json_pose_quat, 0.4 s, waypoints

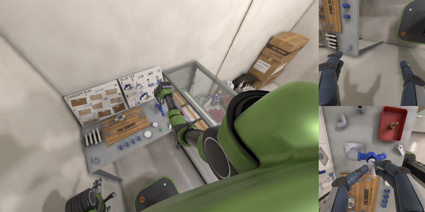R 650 -347 178, -6 -3 -100, -99 -15 7, 11, tips 0 -15 145, 12 14 146, -12 13 146. L 243 220 194, 43 0 -90, -90 0 -43, 126, tips 0 75 145, 12 -74 147, -12 -74 147. Camera 97 -36 983, 52 -29 -80, -48 -88 0
{"right": {"position": [0.650, -0.347, 0.178], "rotation": [0.030, 0.759, -0.650, -0.016], "gripper": 0.011, "thumb": [0.000, -0.015, 0.145], "index": [0.012, 0.014, 0.146], "middle": [-0.012, 0.013, 0.146]}, "left": {"position": [0.243, 0.220, 0.194], "rotation": [0.158, -0.689, 0.690, -0.156], "gripper": 0.126, "thumb": [0.000, 0.075, 0.145], "index": [0.012, -0.074, 0.147], "middle": [-0.012, -0.074, 0.147]}}

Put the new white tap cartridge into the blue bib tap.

{"right": {"position": [0.650, -0.347, 0.157], "rotation": [0.033, 0.756, -0.654, -0.014], "gripper": 0.000, "thumb": [0.000, -0.002, 0.140], "index": [0.012, 0.001, 0.141], "middle": [-0.012, 0.003, 0.142]}}
